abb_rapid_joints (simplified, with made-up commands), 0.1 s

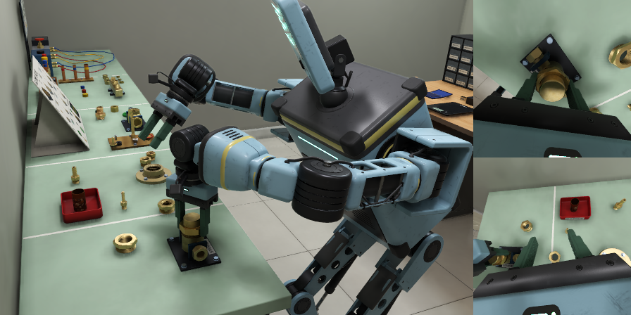R joints 129 48 -69 118 -112 91 60, 566 -199 208, 67 8 -74, 11 -99 -1, 60. L joints 132 14 -91 82 -82 93 100, 545 32 70, 1 1 -100, 53 -85 -1, 54. Torso joints 326. Base. Camera 898 894 655, -43 -81 -40, -88 47 2
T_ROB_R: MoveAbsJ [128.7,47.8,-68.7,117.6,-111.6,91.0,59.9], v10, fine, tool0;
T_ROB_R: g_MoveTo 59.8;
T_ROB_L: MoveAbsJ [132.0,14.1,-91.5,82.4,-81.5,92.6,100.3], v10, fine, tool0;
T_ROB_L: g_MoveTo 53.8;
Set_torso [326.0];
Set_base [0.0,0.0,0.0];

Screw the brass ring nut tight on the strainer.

T_ROB_R: MoveAbsJ [128.7,47.8,-68.7,117.5,-111.6,90.9,59.8], v10, fine, tool0;
T_ROB_L: MoveAbsJ [131.2,14.2,-90.3,82.4,-82.6,93.2,78.9], v50, fine, tool0;
T_ROB_L: g_MoveTo 39.7;
Set_base [-0.2,0.1,0.0];
